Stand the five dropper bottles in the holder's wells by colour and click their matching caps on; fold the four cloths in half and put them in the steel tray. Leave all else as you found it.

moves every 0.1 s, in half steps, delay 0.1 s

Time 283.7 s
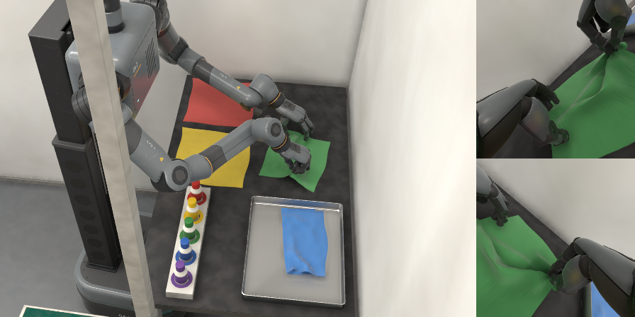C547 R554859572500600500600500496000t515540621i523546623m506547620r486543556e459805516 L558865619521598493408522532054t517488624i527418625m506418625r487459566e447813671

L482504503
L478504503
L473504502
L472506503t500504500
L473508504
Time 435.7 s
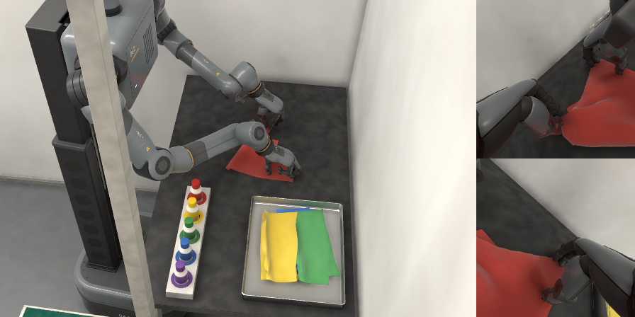C547 R544867576500600499600500497060t517509624i527586625m506585624r487540567e448800525 L536855621500600500402500520000t516465622i524451624m506448622r486457556e439797677

R528504497 L524500499e523498500
R525504497t500503500 L521500499
R521504496 L518502499
R518504497 L517500498
R514504498m500502501 L513502500
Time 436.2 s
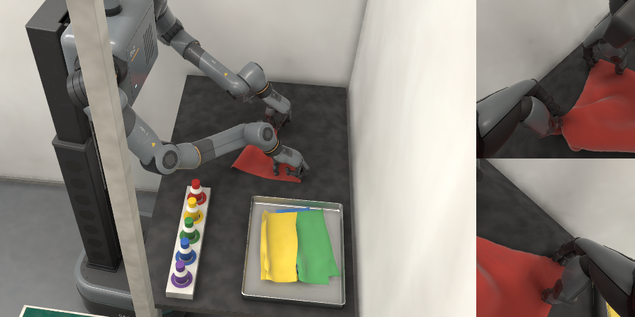C547 R549867575500600499600500497061t517508623i527584625m506587624r487540567e452798527 L542855621500600500402500519000t516465622i524451624m506448622r486457556e444797676

R510504497m500501501 L510500500
R507504498m500501501 L506500499
Ri500501500
Rt500503500i500502500
hold
Ri500501500
hold
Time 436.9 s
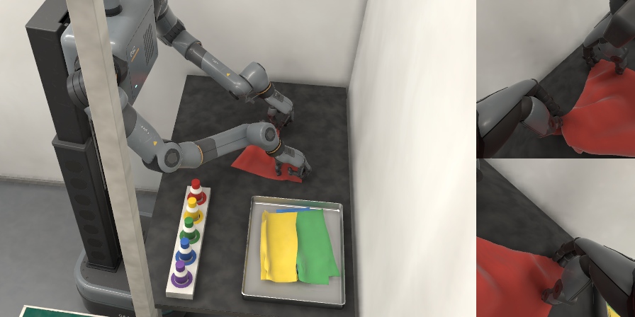C547 R551867575500600499600500497060t517509623i527586625m506585625r487540567e453797528 L543855621500600500402500519000t516465622i524451624m506448622r486457556e445797676

R502502497i500499500m500500501
R501496498t500507500i500497500m500497500r500501499
R500488497t500511500i500494500m500494499r500500497
R497478500t500511500i500494500m500493499
R489474504t500496500i500501500m500501500r500500501e494502485
R478482505500502500500i500502500
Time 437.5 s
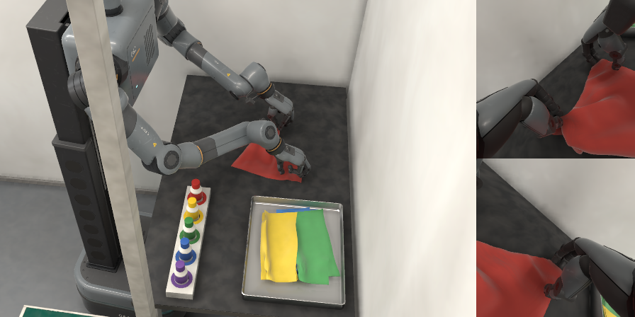C547 R550863575500600499600500497044t517519624i527580625m506579624r487540565e452798526 L543855621500600500402500519000t516465622i524451624m506448622r486457556e445797676

R479494504500504500500
hold
hold
hold
R500502500
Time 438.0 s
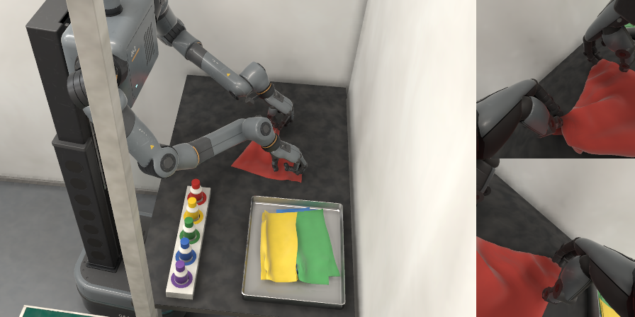C547 R547862576500600499600500496055t517511624i527582625m506583625r487540567e450799525 L543855621500600500402500519000t516465622i524451624m506448622r486457556e445797676

R500504500
R500506500
R500506500
R500508500
R500508500
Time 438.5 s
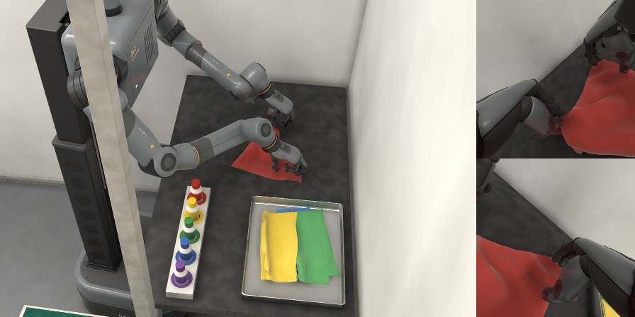C547 R547864576500600499600500496055t517511624i527582625m506583625r487540567e450799526 L543855621500600500402500519000t516465622i524451624m506448622r486457556e445797676

R498508499
R498506499
R500508500
R500508500
hold
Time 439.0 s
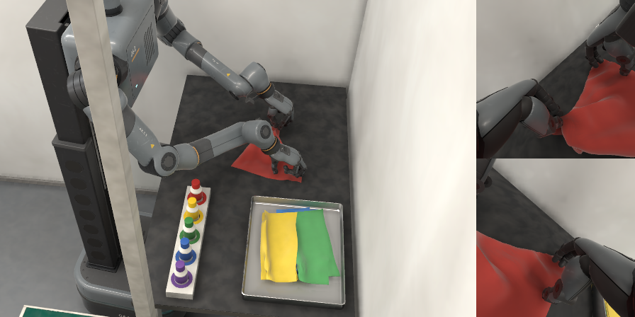C547 R547866576500600499600500495055t517511624i527582625m506583625r487540567e450799526 L543855621500600500402500519000t516465622i524451624m506448622r486457556e445797676

hold
hold
R497494500
R494490501500502500500
R492484501
R486482502502502501500
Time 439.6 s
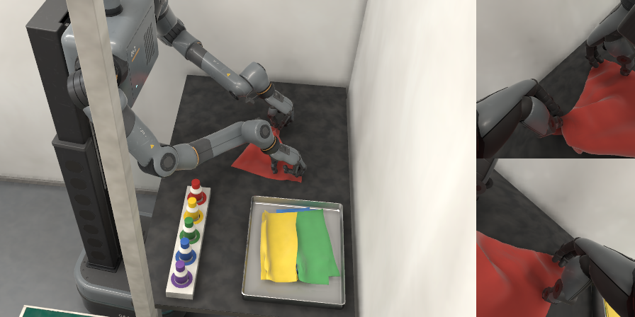C547 R546865576500600499600500495055t517511624i527582625m506583625r487540567e449800526 L543855621500600500402500519000t516465622i524451624m506448622r486457556e445797676

R476486504502504501500
R468492508500504500500
R464498510500504500500
R464498510500504500500
R464500507500504500500
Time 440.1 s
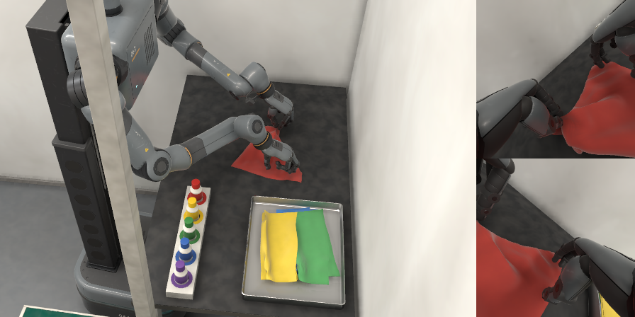C547 R539862578500600500600500491055t517511624i527582625m506583625r487540567e443803524 L543855621500600500402500519000t516465622i524451624m506448622r486457556e445797676

R465500508
R469504506500502500500
R475508506
R486512504500502500500
R495516503
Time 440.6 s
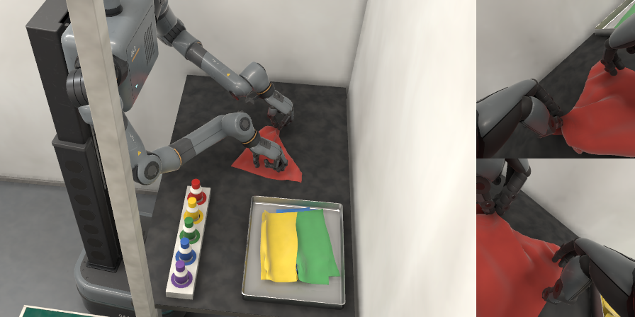C547 R530863580500600500599500489055t517511624i527582625m506583625r487540567e437805524 L543855621500600500402500519000t516465622i524451624m506448622r486457556e445797676

R498514503
R499510502
R498506499
hold
hold
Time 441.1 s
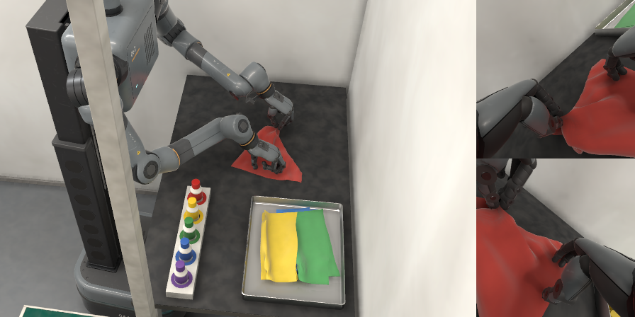C547 R530866580500600500599500489055t517511624i527582625m506583625r487540567e437805525 L543855621500600500402500519000t516465622i524451624m506448622r486457556e445797676

hold
R500502500
R500504500
R500506500
R500506500
R500506500
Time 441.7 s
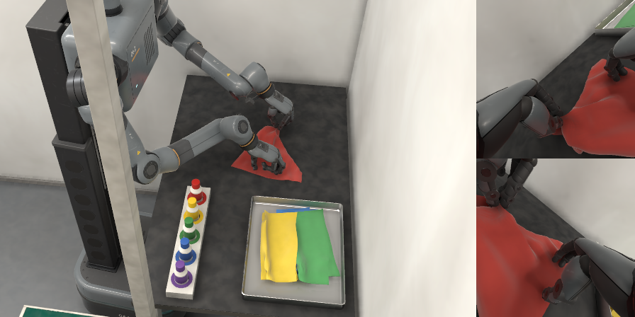C547 R530867580500600500599500489055t517511624i527582625m506583625r487540567e437805525 L543855621500600500402500519000t516465622i524451624m506448622r486457556e445797676

R500508500
R500510500
hold
R498508499
Rm500501500
hold
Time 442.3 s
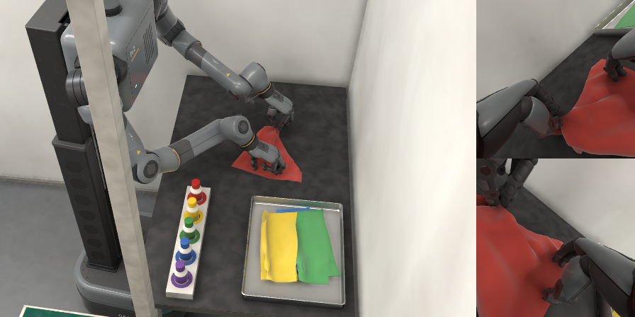C547 R530867580500600500599500489056t516510623i527582625m506583624r487540567e437805525 L543855621500600500402500519000t516465622i524451624m506448622r486457556e445797676

hold
Rt501501500
R500508500499500502500
Rt502500501
Rm500501501
hold
R498508499
hold
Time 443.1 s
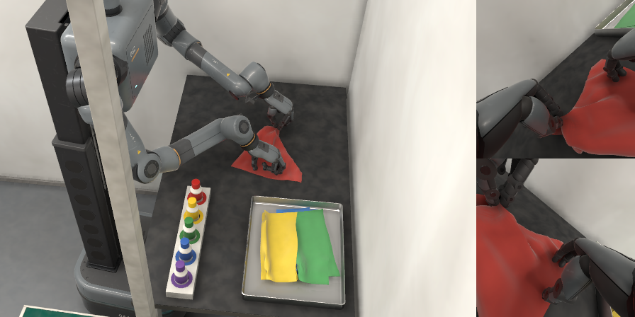C547 R530867580499600500599501489055t516511624i527583625m506583625r487540567e438805526 L543855621500600500402500519000t516465622i524451624m506448622r486457556e445797676

hold
Rt501504500i500495500m500495500
hold
Ri500495500
R498506499i500495500m500495500
Ri500495500m500495500
Ri500495500m500495500
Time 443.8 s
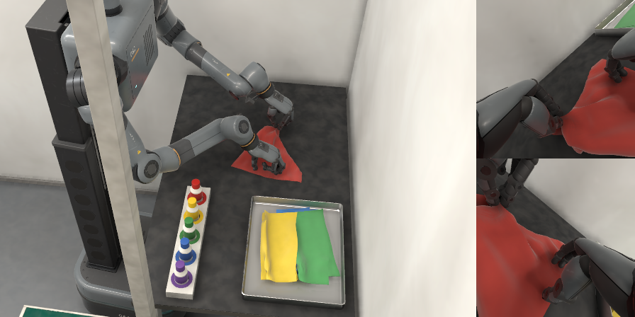C547 R530867580500600500599500489050t516511624i526576625m506580625r487540567e437805525 L543855621500600500402500519000t516465622i524451624m506448622r486457556e445797676

R498508499i500495500m500495500
Rt500505500i500495500m500494500
Ri500495500m500499500
Ri500495500
Rt500505500i500495500
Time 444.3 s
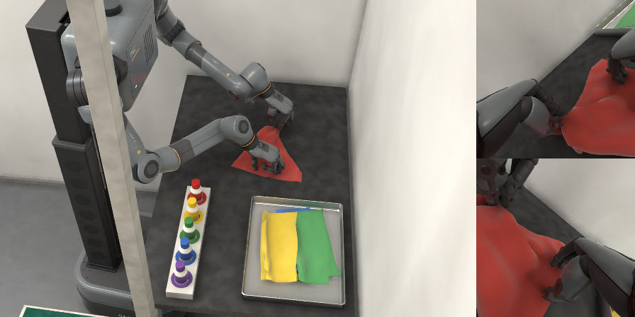C547 R530867580500600500599500489045t516512624i525568625m506579625r487540567e437805525 L543855621500600500402500519000t516465622i524451624m506448622r486457556e445797676

Rt500506500i500495500
R498506499i499495500
Rt501506500i499494500
Rt501507500i499494500m500499500
R501508498i499494500
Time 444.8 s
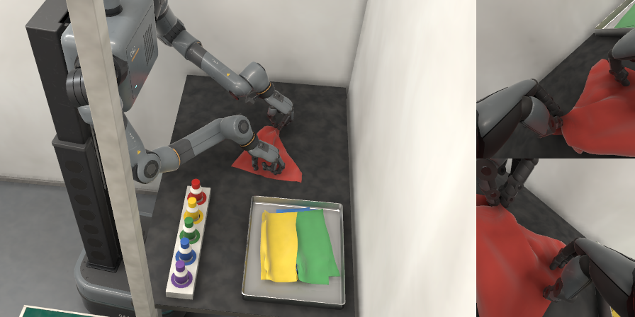C547 R530867580500600500599500489041t516513624i525561625m506580625r487540567e437805526 L543855621500600500402500519000t516465622i524451624m506448622r486457556e445797676

Rt501503499i499494499
Ri499493499
Ri499493499
R498506499
Ri500496500
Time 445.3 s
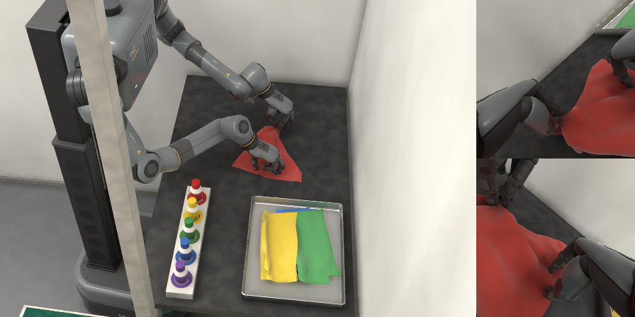C547 R530867580500600500599500489035t517514624i524551624m506579625r487540567e437805526 L543855621500600500402500519000t516465622i524451624m506448622r486457556e445797676

Rt501508499i500499499m500497499
R498508499t501518497i500494497m500491498r500500498
Rt502528494i499489495m500486497r500500497
Rt502529493i499490495m500487497
Rt502522494i499491497m500490498r500500497
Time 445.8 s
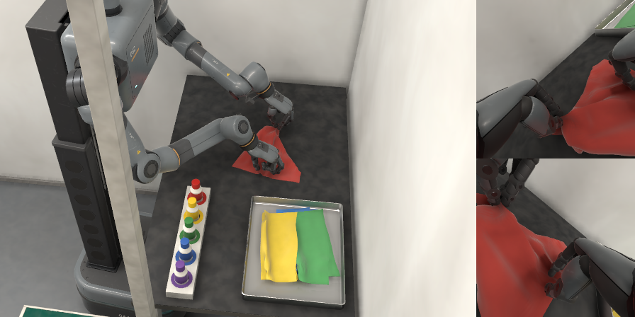C547 R530867580499600500599501489008t517532621i523543621m506570622r487540564e437805526 L543855621500600500402500519000t516465622i524451624m506448622r486457556e445797676

Rt502515495i499491496m500492498r500500497
R500504497t503515495m500494499
R500506497t503516494m500495499r500500497
Rt504517494
Rt504517494m500497500r500500497
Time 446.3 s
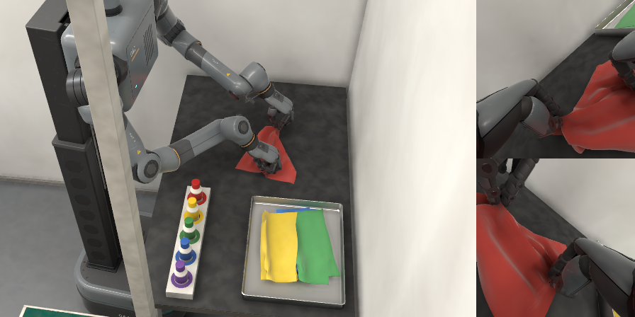C547 R530867580500600500599500489000t515537620i523544622m506559620r487540560e437805526 L543855621500600500402500519000t516465622i524451624m506448622r486457556e445797676

R501508498t504517494r500501497
Rt504518494m500497500
hold
Rm500497499r500501499
R502506497t504518493
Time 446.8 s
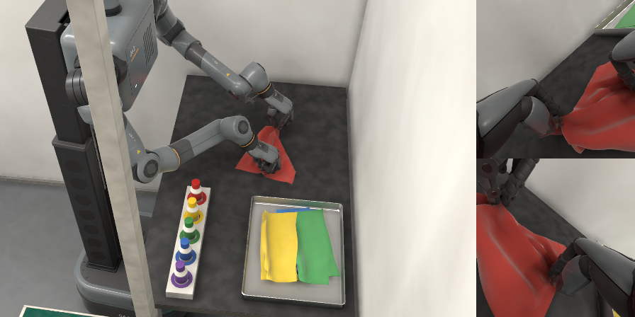C547 R530867580500600500599500489000t515538621i523545623m506557621r487541557e437805526 L543855621500600500402500519000t516465622i524451624m506448622r486457556e445797676

Rr500501499
Rr500501500
hold
hold
R501498498
R502496497
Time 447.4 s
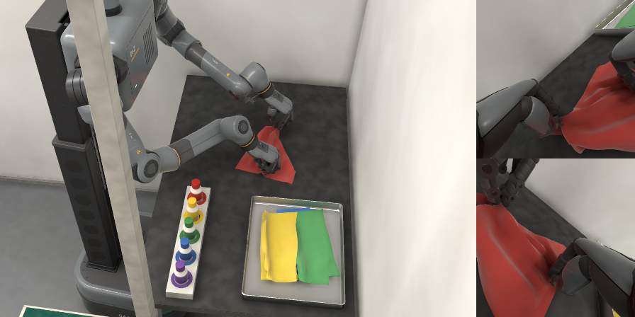C547 R530867580499600500599501489000t515539621i523546623m506556621r486543556e437805526 L543855621500600500402500519000t516465622i524451624m506448622r486457556e445797676

R502492497t505517493
R501484498
R500482500
R501482498500498500500
R505484497e507498488
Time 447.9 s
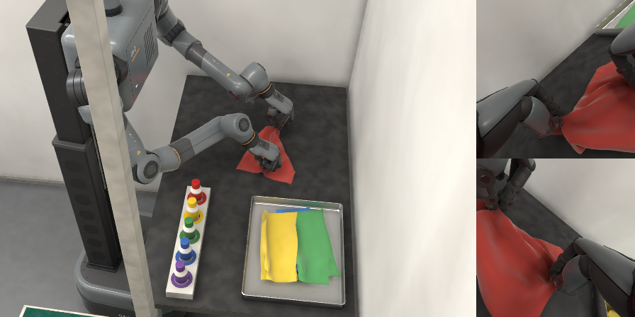C547 R530864580499600500599501489000t515540620i523546623m506555620r486543557e437805525 L543855621500600500402500519000t516465622i524451624m506448622r486457556e445797676

R505482497500498500500e512494482
R505484497500498500500i499487494m500498500e512494482
R504484498e512494484
R504486498500498500500
R504486498t505517493m500498499
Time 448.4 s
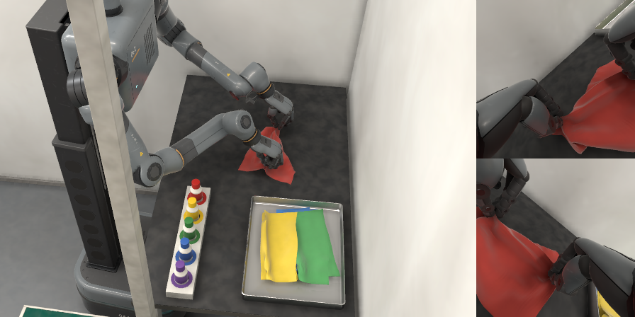C547 R532859579500600500600500491000t515540620i523546623m506555621r486543557e440803521 L543855621500600500402500519000t516465622i524451624m506448622r486457556e445797676

R502490497500498500500
R502492497
Rm500497499
hold
hold
R501496498500498500500 L500496500
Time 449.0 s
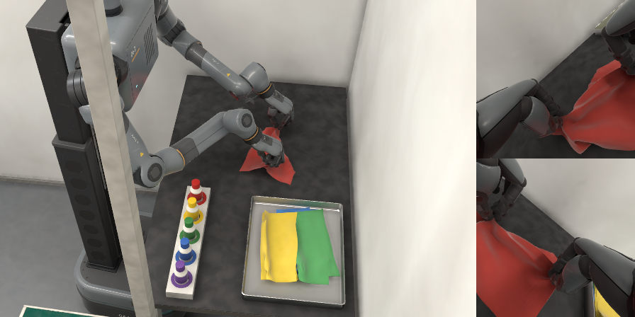C547 R532857579500600500600500492000t515541620i523546624m506555621r486543557e441803520 L543855621500600500402500519000t516465622i524451624m506448622r486457556e445797676

R502490497 L498492499
R505484497501496498500e508494486 L500486497
R507480495501494498500e513490480 L498482496
R506474492500494500500e512492482 L498478496
R509470489500494500500 L498476496
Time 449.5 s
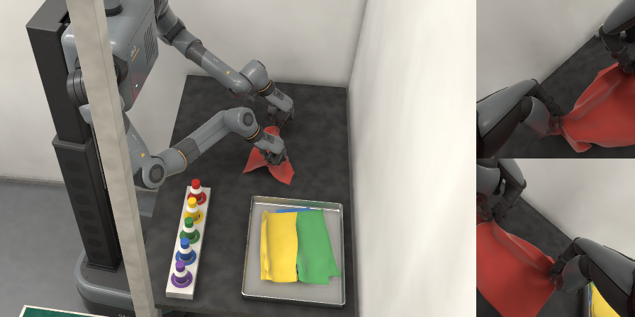C547 R534853577500600500600500496000t515541620i523546624m506555621r486543557e442802516 L543851620500600500402500519000t516465622i524451624m506448622r486457556e445796677

R512464489498494499500 L499470494498502499500
R510462487498494499500 L501466493500502497500
R510460485500494497500 L500464490500502497500
R510460485501494496500 L502462488
R511460483 L500462490500500497500
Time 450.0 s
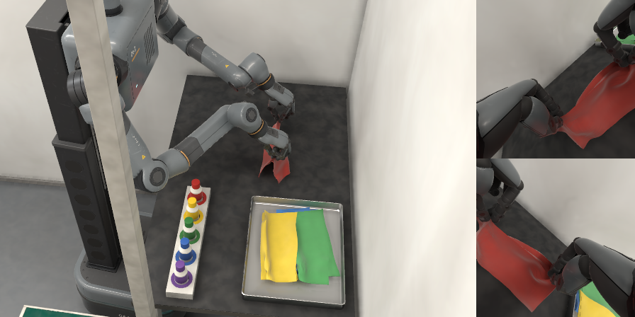C547 R537842574503600500600497502000t515541620i523546623m506555621r486543557e444800512 L543842618502600499402502521000t516465622i524451624m506448622r486457556e446796678

R511460483500496497500 L500462490500500497500
R509460482500496497500 L501462486500502497500
R509462479500496497500 L504464483498502496500
R510466475501496496500e506488474 L503466480
R511470470501496496500 L504470475500500497500
